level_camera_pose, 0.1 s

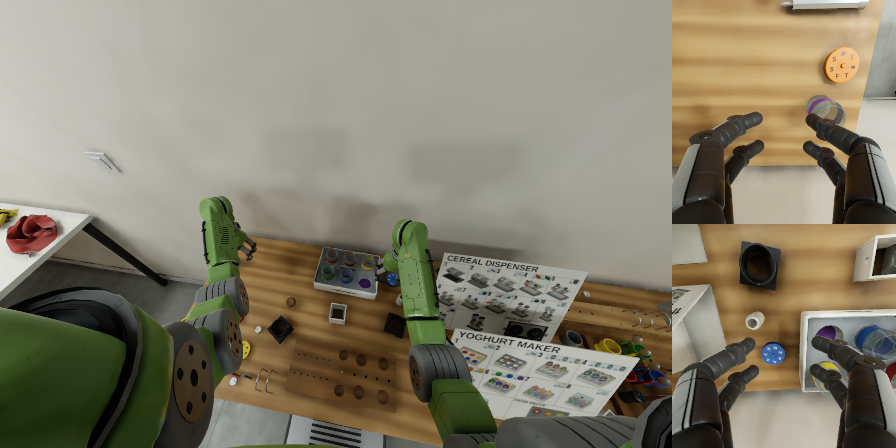R 199 733 361, 0 100 0, -98 0 20, 62, tips 18 -39 147, 18 39 146, -18 39 146, -18 -39 147. L -372 760 481, 0 100 0, -98 1 20, 47, tips 18 31 147, 18 -32 147, -18 -31 146, -18 32 147. Base. Camera 876, 0 77 64, 100 0 0
R550683340500600500402500520062t500500500i500500500m500500500r500500500 L407690370500600500402501520047t500500500i500500500m500500500r500500500 B500500500

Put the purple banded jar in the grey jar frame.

L400690372500600500402500520047
